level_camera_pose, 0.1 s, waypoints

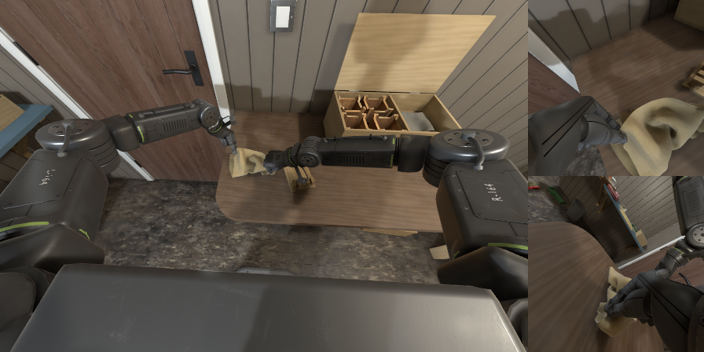R 28 554 379, -7 96 27, -99 -10 13, 0, tips 12 37 105, 21 38 104, 5 43 106, -9 36 47, -18 35 43. L -117 541 463, 28 86 -43, -6 -43 -90, 0, tips 14 -34 106, 15 -43 106, 5 -36 105, -8 -36 47, -18 -35 43. Base. Head 3 57. Camera 611, 0 84 54, 100 0 0
R507639345493596527401490513000t500500500i500500500m500500500r500500500l500500500 L471635366528586457494457410000t500500500i500500500m500500500r500500500l500500500 B500500500 E500500

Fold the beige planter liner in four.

R507634343499597526401496511000t503521491i496493497m499489494r500499500 L472631366518589458484460410000t500475490i501514494m499507496 B500501500 E500499
